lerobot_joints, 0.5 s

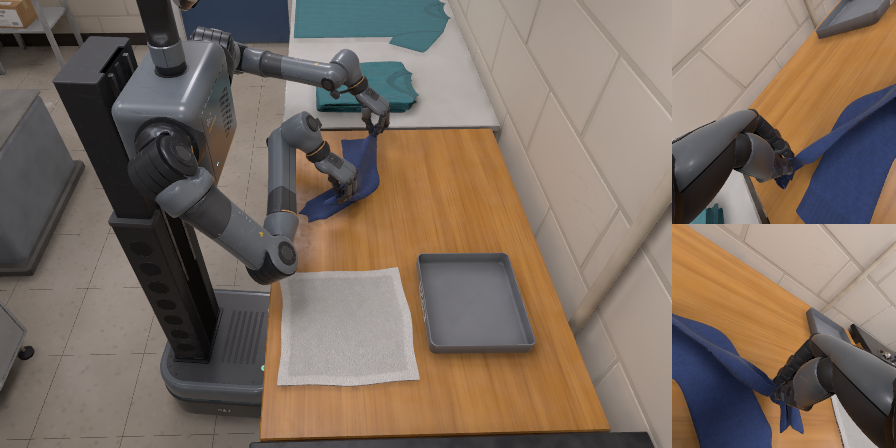R joints 38 15 -75 116 4 -115 100, 401 72 930, 0 0 -100, 96 -28 0, 0, tips 15 37 124, 24 51 125, 6 51 126, -13 47 121. L joints -14 58 0 126 50 -59 11, 481 355 929, 1 1 -100, -96 28 0, 0, tips 16 -39 125, 24 -54 125, 6 -54 126, -13 -47 121. Torso joints 704. Base. Camera 448 -893 1855, -5 68 -74, 100 7 0
{"right_j1.pos": 38.4, "right_j2.pos": 14.7, "right_j3.pos": -75.3, "right_j4.pos": 115.9, "right_j5.pos": 4.0, "right_j6.pos": -115.1, "right_j7.pos": 100.4, "right_grip.pos": 0, "right_thumb_x.pos": 15.3, "right_thumb_y.pos": 36.7, "right_thumb_z.pos": 123.9, "right_index_x.pos": 23.8, "right_index_y.pos": 51.1, "right_index_z.pos": 125.1, "right_middle_x.pos": 5.6, "right_middle_y.pos": 51.3, "right_middle_z.pos": 125.7, "right_ring_x.pos": -12.6, "right_ring_y.pos": 47.4, "right_ring_z.pos": 121.2, "left_j1.pos": -14.1, "left_j2.pos": 58.3, "left_j3.pos": 0.1, "left_j4.pos": 125.7, "left_j5.pos": 49.6, "left_j6.pos": -59.5, "left_j7.pos": 11.0, "left_grip.pos": 0, "left_thumb_x.pos": 15.5, "left_thumb_y.pos": -39.1, "left_thumb_z.pos": 124.6, "left_index_x.pos": 24.1, "left_index_y.pos": -54.4, "left_index_z.pos": 125.4, "left_middle_x.pos": 5.6, "left_middle_y.pos": -54.1, "left_middle_z.pos": 125.6, "left_ring_x.pos": -12.6, "left_ring_y.pos": -47.3, "left_ring_z.pos": 120.7, "t1.pos": 704.1, "forward.pos": 0.0, "left.pos": 0.0, "turn_left.pos": 0.0}

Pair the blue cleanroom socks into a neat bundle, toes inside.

{"right_j1.pos": 33.6, "right_j2.pos": 12.4, "right_j3.pos": -83.6, "right_j4.pos": 113.3, "right_j5.pos": -1.5, "right_j6.pos": -113.7, "right_j7.pos": 106.1, "right_grip.pos": 0, "right_thumb_x.pos": 22.1, "right_thumb_y.pos": 76.2, "right_thumb_z.pos": 102.5, "right_index_x.pos": 21.9, "right_index_y.pos": 26.6, "right_index_z.pos": 112.3, "right_middle_x.pos": 5.6, "right_middle_y.pos": 37.1, "right_middle_z.pos": 117.7, "right_ring_x.pos": -13.1, "right_ring_y.pos": 48.1, "right_ring_z.pos": 121.1, "left_j1.pos": -25.9, "left_j2.pos": 55.3, "left_j3.pos": 1.9, "left_j4.pos": 127.0, "left_j5.pos": 46.6, "left_j6.pos": -52.4, "left_j7.pos": 6.2, "left_grip.pos": 0, "left_thumb_x.pos": 23.1, "left_thumb_y.pos": -80.8, "left_thumb_z.pos": 101.9, "left_index_x.pos": 22.0, "left_index_y.pos": -30.3, "left_index_z.pos": 113.6, "left_middle_x.pos": 5.6, "left_middle_y.pos": -39.6, "left_middle_z.pos": 118.2, "left_ring_x.pos": -13.1, "left_ring_y.pos": -47.6, "left_ring_z.pos": 120.4, "t1.pos": 704.2, "forward.pos": 0.0, "left.pos": 0.0, "turn_left.pos": 0.0}
